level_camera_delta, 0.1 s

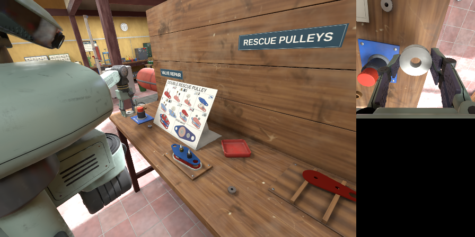R -336 356 908, 0 100 0, -69 0 -73, 55. Base. Camera 467, -4 42 91, 100 8 0

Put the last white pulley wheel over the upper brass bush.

R500500501500500500491 B495481499
